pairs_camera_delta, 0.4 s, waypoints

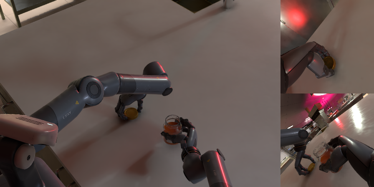R 117 128 1428, -69 -27 67, 70 -50 51, 62, tips 17 7 124, 27 85 125, 6 86 125, -16 86 121. L -39 71 1595, 6 73 68, 98 -17 10, 51, tips 17 -12 123, 26 -78 125, 6 -82 125, -15 -73 121. Camera 1153, -5 -73 -68

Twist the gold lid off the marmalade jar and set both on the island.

R: position x=+0 y=-1 z=+0 rotation rx=-0.1 ry=+0.0 rz=+0.0 grip=-15 thumb thumb_x=+3 thumb_y=+31 thumb_z=-5 index index_x=-1 index_y=-14 index_z=-1 middle middle_x=+0 middle_y=-12 middle_z=-2 ring ring_x=+0 ring_y=-5 ring_z=+0 | L: position x=+0 y=+0 z=+1 rotation rx=+0.0 ry=-0.1 rz=+0.1 grip=-15 thumb thumb_x=+3 thumb_y=-31 thumb_z=-7 index index_x=-1 index_y=+17 index_z=-3 middle middle_x=+0 middle_y=+13 middle_z=-2 ring ring_x=+0 ring_y=+0 ring_z=+0
